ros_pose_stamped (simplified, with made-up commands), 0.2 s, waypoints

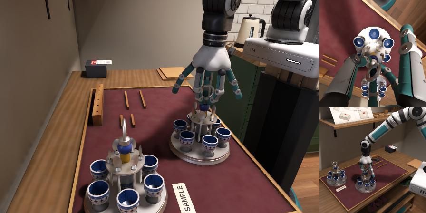R 552 150 176, 0 -2 -100, 59 81 -1, 19, tips 0 -17 147, 97 -32 142, 12 14 147, -9 15 146, -90 -29 145. Base. Camera 937 601 431, -42 -79 -45, -89 45 4
pose: {position: {x: 0.5523, y: 0.1504, z: 0.1756}, orientation: {x: 0.310, y: 0.951, z: -0.009, w: 0.004}}
gripper: {position: 0.0195}
thumb: {thumb_x: 0.0000, thumb_y: -0.0172, thumb_z: 0.1468}
index: {index_x: 0.0970, index_y: -0.0317, index_z: 0.1419}
middle: {middle_x: 0.0120, middle_y: 0.0140, middle_z: 0.1468}
ring: {ring_x: -0.0093, ring_y: 0.0149, ring_z: 0.1465}
little: {little_x: -0.0897, little_y: -0.0294, little_z: 0.1449}
base: {forward: 0.0000, left: 0.0000, turn_left: 0.000}

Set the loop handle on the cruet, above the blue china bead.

pose: {position: {x: 0.5540, y: 0.1527, z: 0.1805}, orientation: {x: 0.311, y: 0.949, z: -0.044, w: -0.010}}
gripper: {position: 0.0197}
thumb: {thumb_x: 0.0000, thumb_y: -0.0165, thumb_z: 0.1462}
index: {index_x: 0.0969, index_y: -0.0318, index_z: 0.1420}
middle: {middle_x: 0.0124, middle_y: 0.0149, middle_z: 0.1467}
ring: {ring_x: -0.0103, ring_y: 0.0148, ring_z: 0.1464}
little: {little_x: -0.0893, little_y: -0.0294, little_z: 0.1451}
base: {forward: 0.0000, left: 0.0001, turn_left: 0.000}
